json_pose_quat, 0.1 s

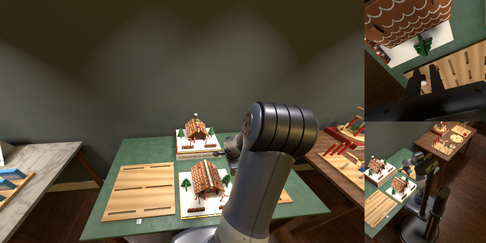R 383 -177 155, -3 -22 -98, 99 -17 1, 20. Base. Camera 27 144 782, 81 -9 -59, -11 -99 0
{"arm": {"position": [0.383, -0.177, 0.155], "rotation": [0.074, 0.760, 0.641, -0.081], "gripper": 0.020}, "base": [0.000, 0.000, 0.000]}

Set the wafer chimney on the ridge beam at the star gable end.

{"arm": {"position": [0.373, -0.199, 0.152], "rotation": [0.052, 0.831, 0.548, -0.077]}}
